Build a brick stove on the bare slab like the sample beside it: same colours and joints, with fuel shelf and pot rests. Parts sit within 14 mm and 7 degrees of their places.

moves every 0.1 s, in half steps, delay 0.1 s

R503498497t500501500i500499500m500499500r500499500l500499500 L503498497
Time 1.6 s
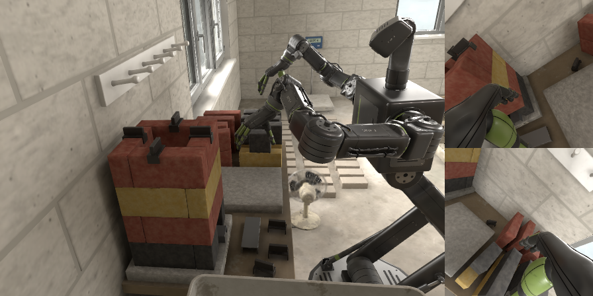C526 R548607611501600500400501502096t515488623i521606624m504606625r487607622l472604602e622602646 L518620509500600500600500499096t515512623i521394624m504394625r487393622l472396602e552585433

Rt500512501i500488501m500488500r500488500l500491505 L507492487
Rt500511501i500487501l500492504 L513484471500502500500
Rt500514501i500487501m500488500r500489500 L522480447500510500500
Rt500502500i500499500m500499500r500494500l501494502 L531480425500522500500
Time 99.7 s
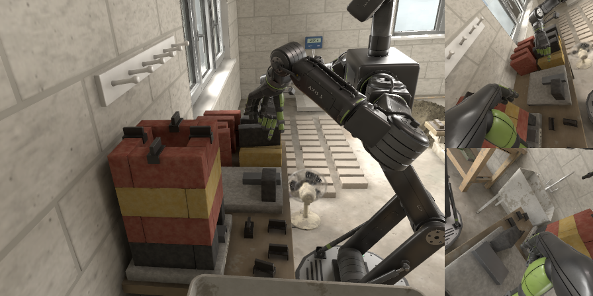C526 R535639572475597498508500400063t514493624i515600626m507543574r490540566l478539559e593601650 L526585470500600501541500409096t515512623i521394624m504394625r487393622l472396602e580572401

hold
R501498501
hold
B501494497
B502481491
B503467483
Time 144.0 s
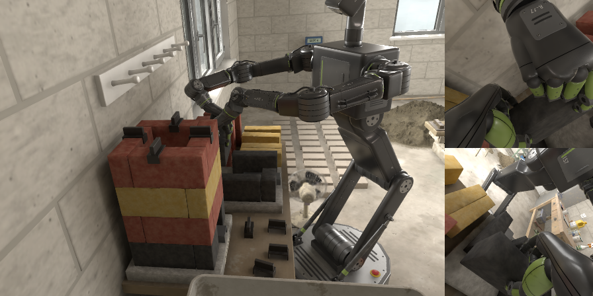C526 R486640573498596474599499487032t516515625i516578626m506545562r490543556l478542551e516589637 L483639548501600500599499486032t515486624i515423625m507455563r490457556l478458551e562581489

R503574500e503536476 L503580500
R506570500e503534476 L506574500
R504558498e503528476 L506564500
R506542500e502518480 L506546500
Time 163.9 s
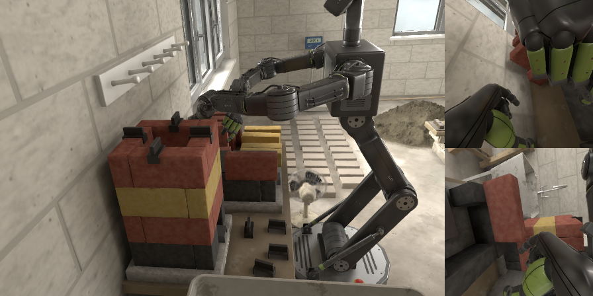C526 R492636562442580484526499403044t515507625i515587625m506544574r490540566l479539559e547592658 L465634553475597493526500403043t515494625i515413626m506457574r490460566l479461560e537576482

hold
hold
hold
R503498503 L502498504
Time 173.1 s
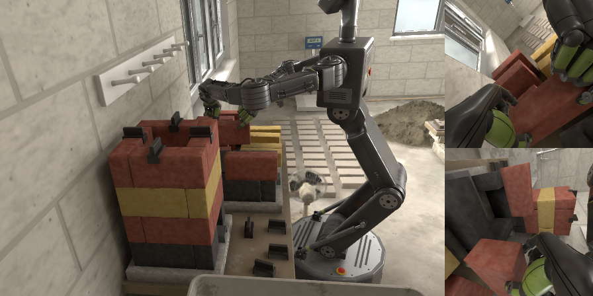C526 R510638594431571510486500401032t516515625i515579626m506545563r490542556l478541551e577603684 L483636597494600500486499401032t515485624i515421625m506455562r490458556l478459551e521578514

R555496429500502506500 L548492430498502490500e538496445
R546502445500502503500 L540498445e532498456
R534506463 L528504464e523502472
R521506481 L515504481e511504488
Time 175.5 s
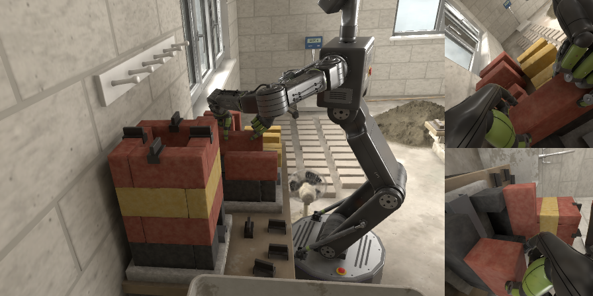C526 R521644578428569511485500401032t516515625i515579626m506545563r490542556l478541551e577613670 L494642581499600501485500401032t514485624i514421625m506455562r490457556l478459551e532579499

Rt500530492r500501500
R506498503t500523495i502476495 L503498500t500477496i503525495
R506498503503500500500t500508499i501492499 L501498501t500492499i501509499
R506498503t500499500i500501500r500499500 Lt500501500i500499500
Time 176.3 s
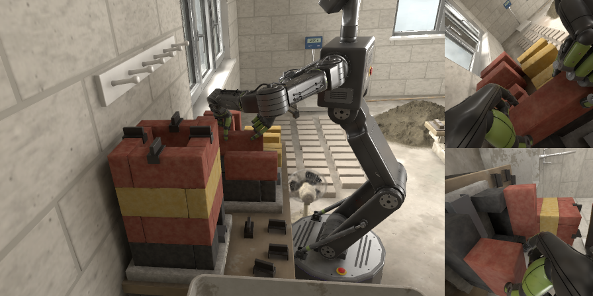C526 R521643578428569512485501401038t516511625i515584626m506545563r490542556l478541551e576613670 L494641581499600501485501401038t514489624i514417626m506455562r490457556l478459551e532579499

Rt500497500i500502500m500500507r500499506l501498506 Lt501504500i501498500m500501509r500502507l501502506
R501496501m500500506l500499503 L504496498t501500500m500500506r500501504l500501503
R504478501m500500505r500500502l500500503 L503478500t500499500m500500505l500500503
R502460504t499501500r500500502l500500502 L502458504r500500502l500500502
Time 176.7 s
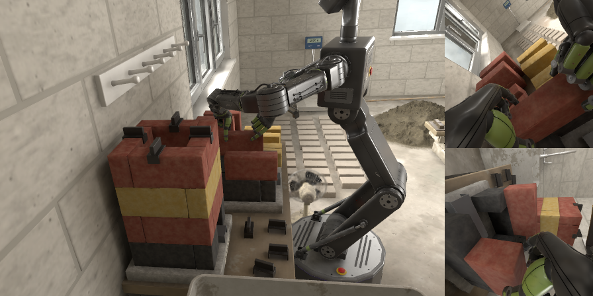C526 R521643578429569512485502401045t516506625i515588626m506544571r490540563l478540556e576613670 L494641581499600501485500401045t515494624i515413626m506457572r490459562l478460556e532579499

R494452521m500500502r500500502 L497450521t500499500r500500502
R486452544i500499500r500500502 L487452543500500503500r500500502
R474466569500500497500r500500502l501500501 L477466569500500508500r500500502l501500501
R464482586498500496500 L469480586502500513500r500500502
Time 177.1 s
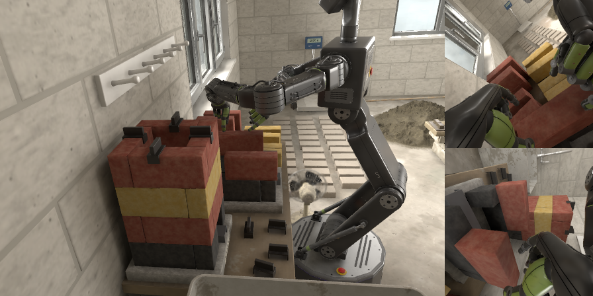C526 R519634584429569512485502401044t515507625i515587626m506544574r490540565l478540558e575607674 L492631587498600501485500401044t515494624i515413626m506457574r490460564l478460558e529578502

R458490592497500494500 L467490595503500517500e458494562
R458496592498500493500l500500501 L467498592504500520500l500501501
R458500592500500494500 L466500589502500521500
R459502591500500494500e520462549 L466504589504500520500
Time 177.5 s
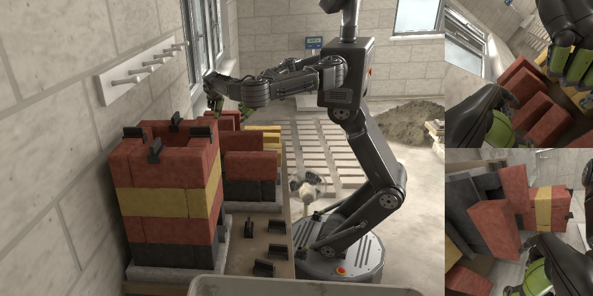C526 R509633605432573511485501401044t515507625i515587626m506544574r490540566l479540559e579601688 L483630607485599502485500401044t515494624i515413626m506457574r490460566l479461559e520577516

R459504591498500493500 L468506590505500521500
R458506592498500493500 L468508590504500523500
R458508592500500494500 L468510590502500521500
R459506591500500494500 L468510590504500520500
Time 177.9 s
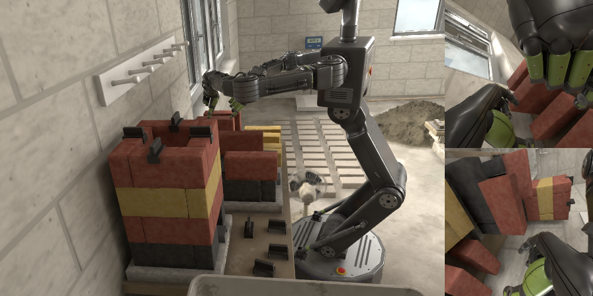C526 R500634625436576511485501401044t515507625i515587626m506544574r490540566l479540560e583593698 L474632627471595505484500401044t515494624i515413626m506457574r490460566l478461560e514578532

R459508591498500493500 L466510589504500520500
R459510591498500493500 L466512589504500520500e495510591
R462516588 L468516587502500515500e502510595
R469518580 L470518582502500510500
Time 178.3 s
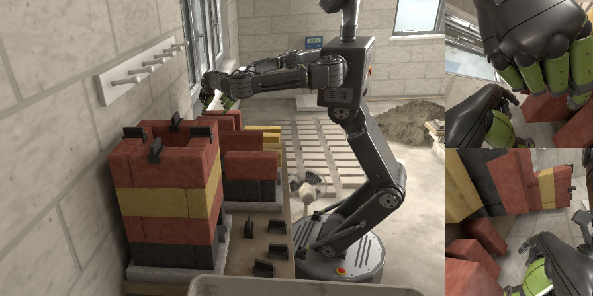C526 R490637645440579510484501401044t515507625i515587626m506544574r490540566l479540560e586592701 L466635647458591507484500401044t515494624i515413626m506457574r490460566l478461560e512580551

R479522557500500500500 L479522557500500506500
R488522533 L490524532
R498512511 L498514511
R503502500
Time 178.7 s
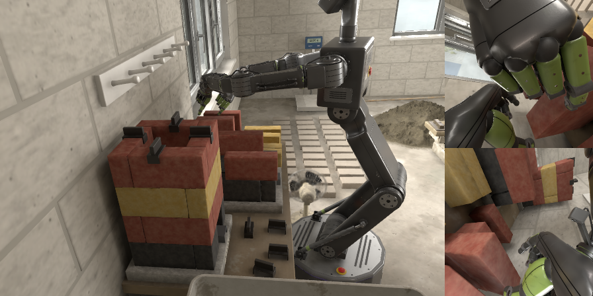C526 R486642656440580510485500401044t515507625i515587626m506544574r490540566l479540560e586596700 L461639659455589506484499401044t515494624i515413626m506457574r490460566l478461560e513584567

hold
hold
hold
hold
R501498499 L503500497
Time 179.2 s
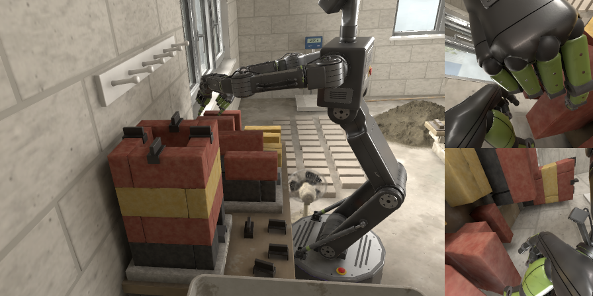C526 R486642657440580510484501401044t515507625i515587626m506544574r490540566l479540560e587597700 L461640659455589507484500401044t515494624i515413626m506457574r490460566l479461560e514584567

hold
hold
R501496499 L501496499
hold
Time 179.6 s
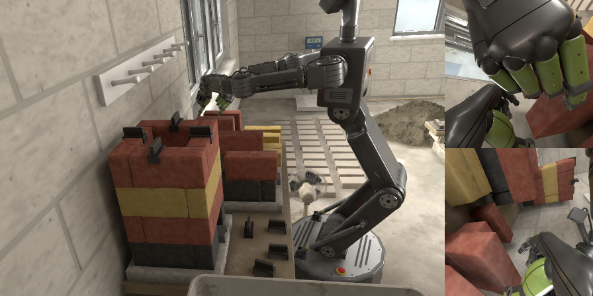C526 R486642656440580510484501401044t515507625i515587626m506544574r490540566l479540560e586597700 L461640658455589507484500401044t515494624i515413626m506457574r490460566l479461560e514585567

hold
R501510499499500499500 L504510498
R500524497 L504526498
R498538496 L501538499
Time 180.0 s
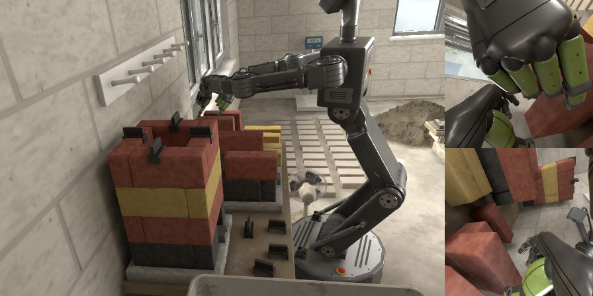C526 R485644656441580510484500401044t515507625i515587626m506544574r490540566l479540560e586597699 L461642658455589507484500401044t515494624i515413626m506457574r490460566l479461560e514585567

R498544496 L501544499
R501538499 L504538498
R503528500 L504528498
R504512498 L504512498
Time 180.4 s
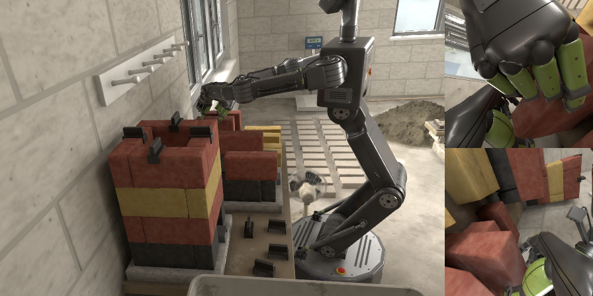C526 R485652656441580509485500401044t515507625i515587626m506544574r490540566l479540560e586602696 L461650658455589507484500401044t515494624i515413626m506457574r490460566l478461560e515591569

hold
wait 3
R501498499
Rt500503500i499496500 Lt500496500i500504500
hold
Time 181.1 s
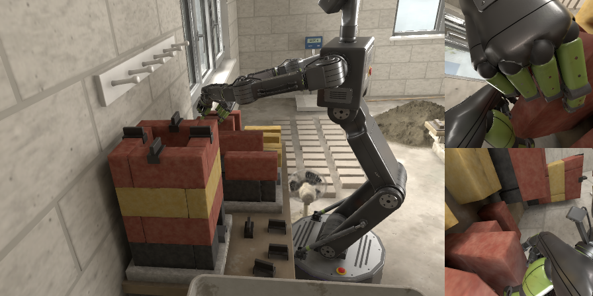C526 R485654656441580510485500401044t515507625i515587626m506544574r490540566l479540560e586603696 L461652658455589507484500401044t515494624i515413626m506457574r490460566l478461560e515592569

Ri500496500 Lt500496500i500504500
Rt500503500i500496500 Lt500496500i500504500
Ri500496500 Lt500496500i500505500
Rt500503500i500496500
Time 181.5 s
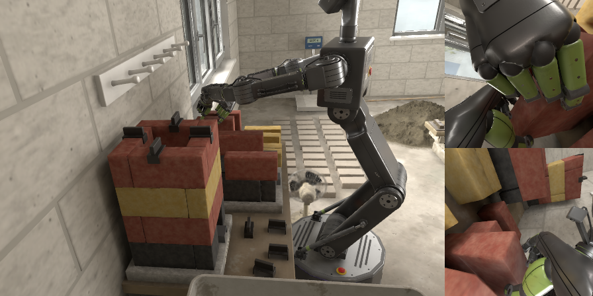C526 R485654656441580509485500401037t515510625i515581626m506544574r490540566l479540560e586603696 L461652658455589507484500401036t515489624i515418626m506457574r490460566l478461560e515592569

Rt500503500i500495500 Lt500501500i500505500
Rt500503500i501500500 Lt500495500i500506500
Rt501500500i500498500 Lt501483498i502517497m500500498r500500497l501499498
Rt501511499i501487498m500500499r500500498l500500499 Lt502471494i503527493m500500497
Rt501522496i502475495m500500497r500500497l500500497 Lt502469493i503529492m500500497r500500497l501500497
Rt502530494i504469492l501500497 Lt502468493i503531492m500500497r500500497l501500497
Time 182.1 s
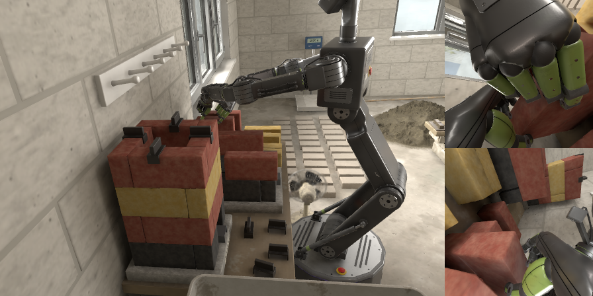C526 R485654656441580509485500401034t515513625i515579626m506544574r490540566l478540559e586603696 L461652658455589507484500401032t515486624i515422625m506457572r490460564l479461558e515592569

R504492501m500500497r500500497 L504492498i504531492m500500497r500500497
R503486500t502531493i504468491m500500497r500500497l501501498 L503486500m500500497r500500497l500500498
R503476500m500500497l501500498e497484503 L501476499m500500497r500500497l500500498
R506462500m500500497r500500497l500500498 L503462500
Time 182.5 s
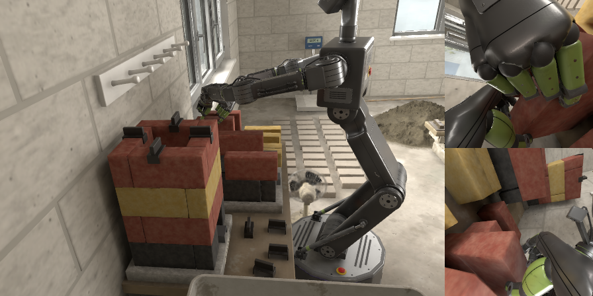C526 R484654656441580509485500401032t516514625i516578626m506544570r490540562l479540556e586603696 L461652658455589507484499401031t515486625i515422625m506457569r490460561l479461555e515592569

R504450498m500500497l500500498 L504450498m500500497r500499497l500499498
R506442497 L506450497
R508440497m500500497r500501497l500501498 L504456498
L506472497501500501500t500469492m500499498r499499499l500499499
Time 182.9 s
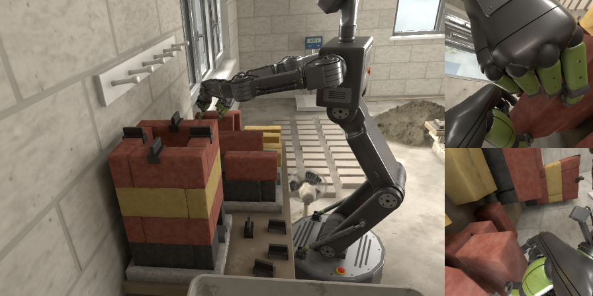C526 R484648656441580510485501401032t516514625i516578626m506544566r490540559l479540554e586599698 L460645658455589507484499401031t516486625i515422625m506457565r491459558l479460553e514588567

L504486498
R504490498m500501498r500501499l500501498 Le502496510
Lm500499499r500499499l500499499
R506486497499500501500
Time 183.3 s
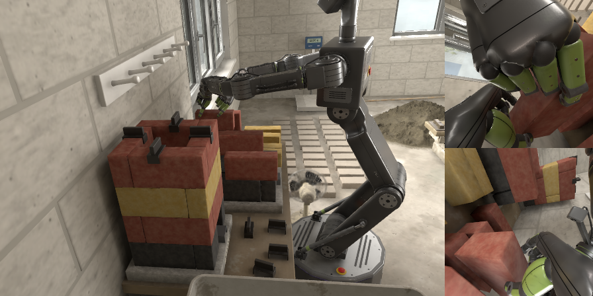C526 R485645656441580510485501401032t516514625i516577626m507544564r490541557l478541552e586598699 L461642659455589507484500401031t516485624i515422625m506456563r490458557l478459552e514586567

Rr499501499 L506490497
hold
hold
R514474494 L514480494
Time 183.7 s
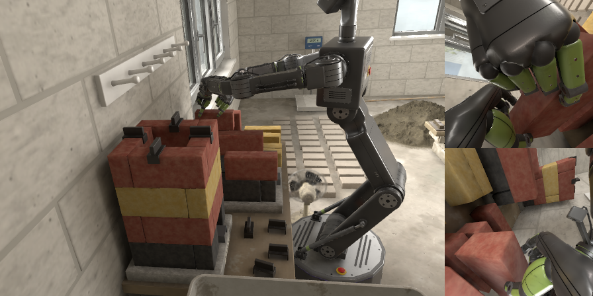C526 R485644656441580509485500401032t516514625i516577626m506545563r490542556l478542551e586598699 L461642658455589507484500401032t516485624i515422625m506455563r490458556l478458551e514585567

R525460491499498499500 L524466489501498499500
R536450487498492496500 L533456479500490492500
R543450486500484489500 L540454472499484486500
R545450484499480486500e494476503 L540454469499480483500
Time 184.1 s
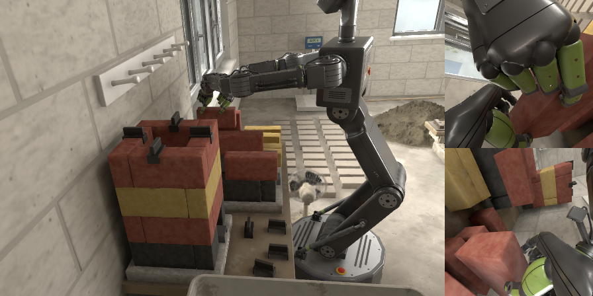C526 R488640654442581507488500401032t516514625i516577626m506545563r490542556l478542551e587595701 L464638656457590506487500401032t516485624i515422626m506455563r490458556l478458551e512582562

R545452487498478485500e487474499 L538458467499476480500
R543454489499476483500e486474495 L538460467499476477500
R542456490501476482500e484476491 L540458466501476476500
R542458487501476482500e480474487 L540456466502476477500
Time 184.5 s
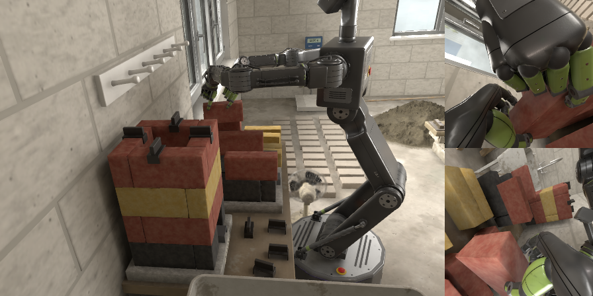C526 R497631651452588498504500400032t516514625i515577625m506545563r490542556l478542551e586590702 L473630649470595499504500400032t516485624i515422626m506455563r490458556l478458551e512575554

R543456486502476483500e483476486 L541458465503476479500
R543456486504476484500e481474485 L541458465503474479500
R542456487505476483500t500531492r500501500e479474481 L544458464505476477500
R542458487505476483500e478470480 L544458464506476479500
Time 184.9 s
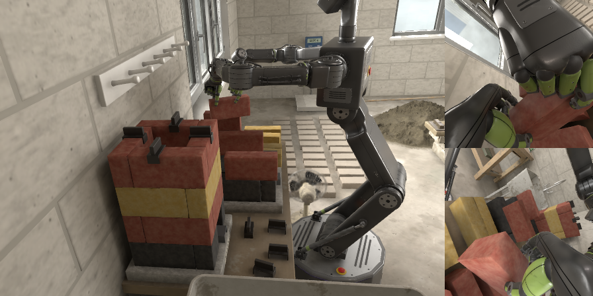C526 R505624648464593492522500402032t516514625i515577625m506545563r490542556l478542551e584585700 L481623641486599497522500402032t515485624i515422626m506455563r490458556l478458551e512570546

R541458486505476483500e479470478 L543460466506476479500
R541460486507478484500e479470478 L543460466506478481500
R538460486507482487500e488476483 L541460470507480484500
R536464487504488493500e491482492 L537464477505486488500
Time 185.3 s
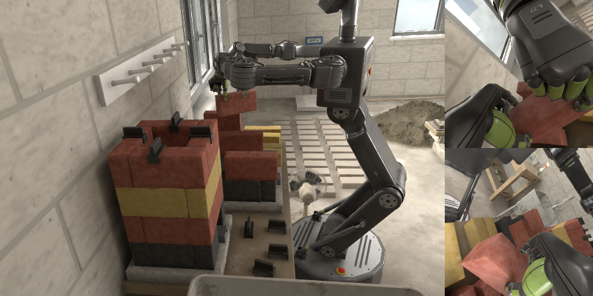C526 R513617645478597491539500408032t515514625i514577625m506545563r490543556l478542551e580579697 L491615634501600501538500408032t515485624i515422625m506455563r490458556l478458551e513567536

R532470489501494496500e501488501 L531472485
R520478496e500492500 L518480492500498497500
R510486501e496496496
Re496498496 L503494500e499496507
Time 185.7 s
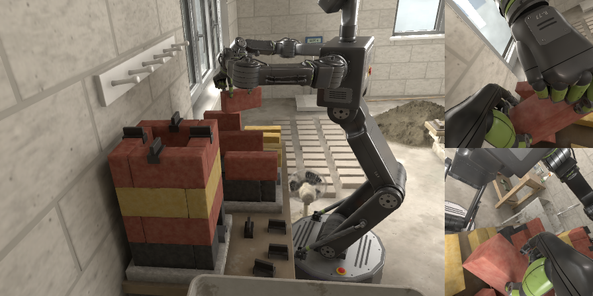C526 R519612642482598492544500410032t515514625i514577625m506545563r490543556l478542551e580577697 L497611630506600503544500410032t515486624i515422625m506455563r490458556l478458551e515565531

Le500492503
hold
hold
hold
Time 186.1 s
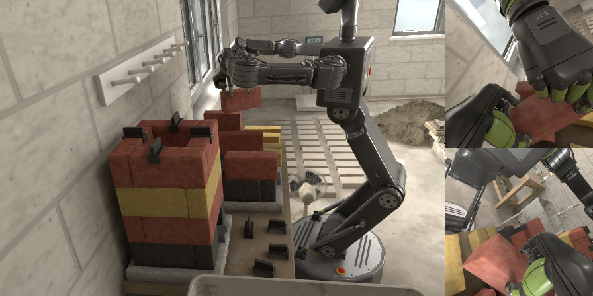C526 R519612642483598491544500410032t515514625i514577625m506545563r490543556l478542551e580577697 L497611630507600503544500410032t515486624i515422625m506455563r490458556l478458551e515564531

B499500506
B498500517
B497500530
B495500542
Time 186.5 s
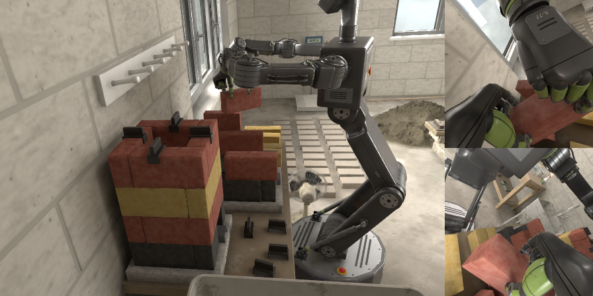C526 R518613640483598491546500411032t515514625i514577625m506545563r490543556l478542551e578577696 L496611628507600503546500411032t515486624i515422625m506455563r490458556l478458551e517564529

B494500552
B493500560
B492500566
B491499572
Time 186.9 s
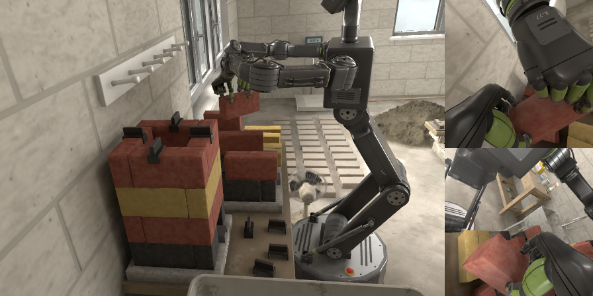C526 R515612622484598489559500419032t515514625i514577625m506545563r490543556l478542551e566577686 L495611606506600505559500420032t515486624i515422625m506455563r490458556l478458551e530564512

B491499575
B492499576
B492500575
B492500572
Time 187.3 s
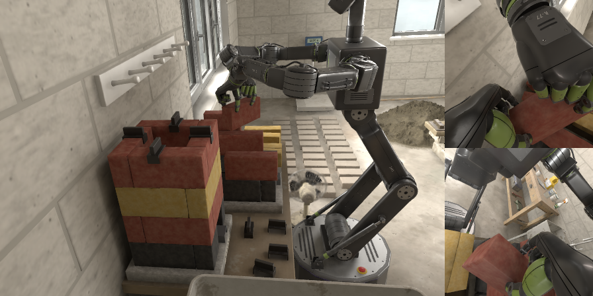C526 R515612595487598485576500435032t515514625i514577625m506545563r490543556l478542551e550577669 L500611575505600506576500435032t515486624i515422625m506455563r490458556l478458551e555564491

B492500566
B493499560
B494499551
B495500542
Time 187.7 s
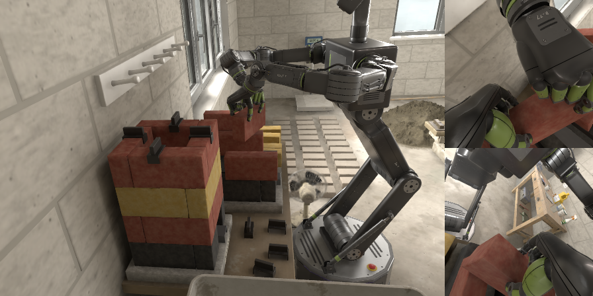C526 R521613570491598483588500452032t515514625i514577625m506545563r490543556l478542551e540577651 L510611548504600507588500452032t515486624i515422625m506455563r490458556l478458551e581564477

B496500530
B498500518
hold
hold
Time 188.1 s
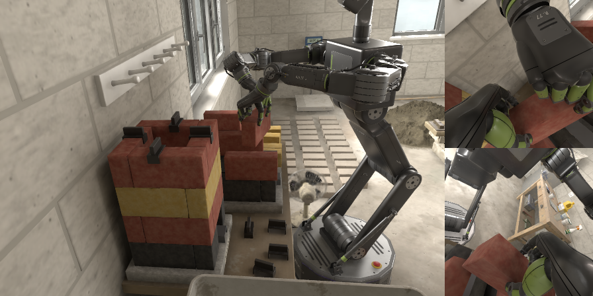C526 R525612560492598482592500460032t515514625i514577625m506545563r490543556l478542551e536577641 L516611537503600507592500461032t515486624i515422625m506455563r490458556l478458551e595564473

hold
Rt500531492 L503492503
hold
hold
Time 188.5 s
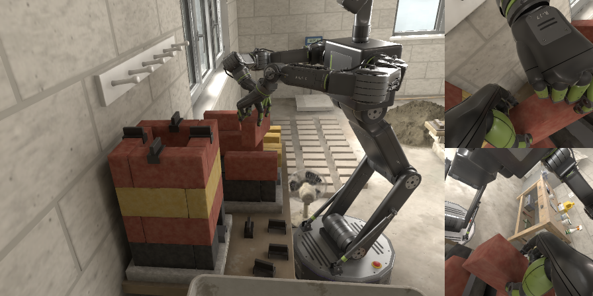C526 R525613560492598482592500460032t515514625i514577625m506545563r490543556l478542551e536577641 L516611536503600507592500461032t515486624i515422625m506455563r490458556l478458551e595564473

hold
hold
L504494504
R512488508501496499500 L514492505503496500500
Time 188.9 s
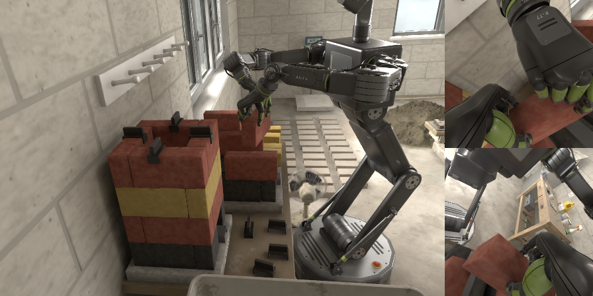C526 R525612560492598482592500460032t514514624i514577625m506545563r490543556l478542551e536577641 L516611536503600507592500461032t515486624i515422625m506455563r490458556l478458551e595564473

R522486512504492498500 L526492508507492498500
R529486513510486498500 L539490509511488497500
R532486516513482495500 L547490508514484494500
R536486517514480497500 L551490509518480492500
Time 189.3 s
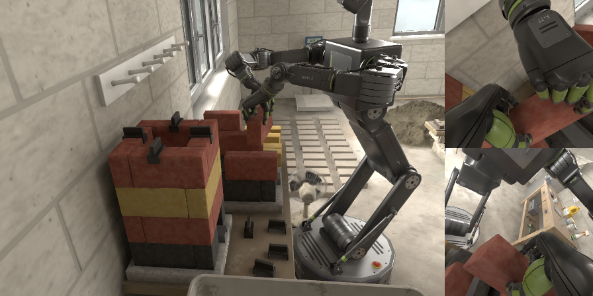C526 R529612562495599487595500467032t514514624i514577625m506545563r490543556l478542551e536577640 L522610538504599513595501468032t515486624i515422625m506455563r490458556l478458551e598564471

R535488519515478498500 L553490511520478494500
R532490516514478497500 L549494512517480497500
R527496515511482497500 L541500511514484497500
R526514513508490500500 L534516510511490497500
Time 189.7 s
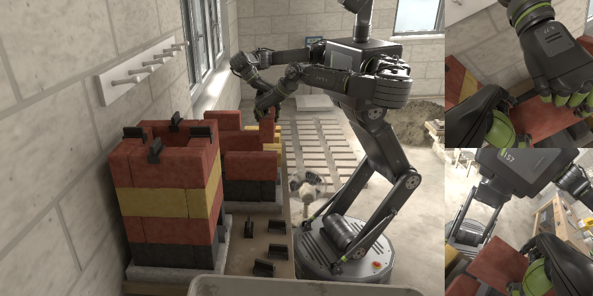C526 R536612565500600497598500482032t514514624i514577625m506545563r490543556l478542551e537575636 L533610540504596527599500483032t514486624i514422625m506455563r490458556l478458551e606566466

R522536512506496500500e502518504 L524536509e510516495
R512558508e500530503 L513562507e500520497
R504572504500498500500e503540500 L504578504500500500500e493532499
R503576503e504542496 L503580503e492536500
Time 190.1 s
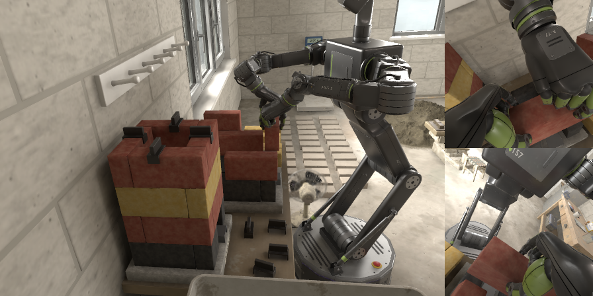C526 R539623567500600500599500485032t514514624i514577625m506545563r490543556l478542551e537580637 L537622541504595530599500487032t514486624i514422625m506455563r490458556l478458551e609570465

R501566501e506536497 L504570501t503469493r500499500e496532504
R504546501e504524496 L504550501e496524504
R506526503e503514494 L506532503e494516503
R504508504e501504496 L504514504e496508502
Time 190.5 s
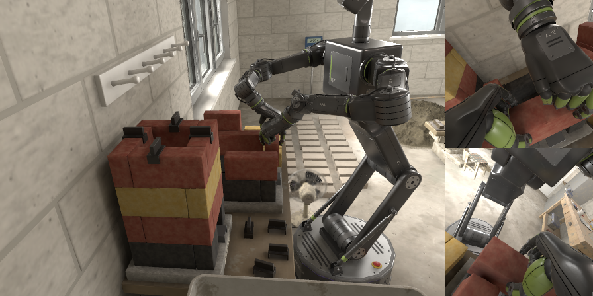C526 R539638566500600500599500486032t514514624i514577625m506545563r490543556l478542551e538588636 L537637541504595530599500487032t514486624i514422625m506455563r490457556l478458551e608577465

Re501498496 Le494504500
hold
hold
hold
hold
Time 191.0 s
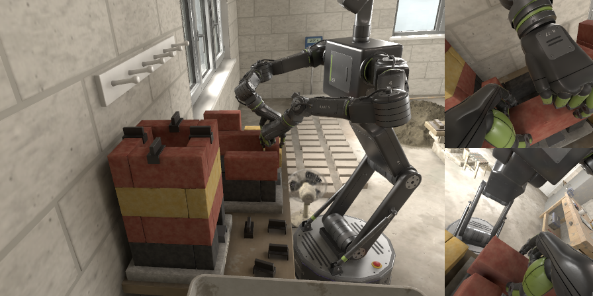C526 R539640567500600500599500486032t514514624i514577625m506545563r490543556l478542551e538590637 L537638541504595530599500487032t514486624i514422625m506455563r490457556l478458551e608578465

L504492504
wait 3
Rt502531492 L503494503
R500492500501500501500 L500498500503500500500
R499494499503500500500 L499500499
R498496496 L498502496503500500500
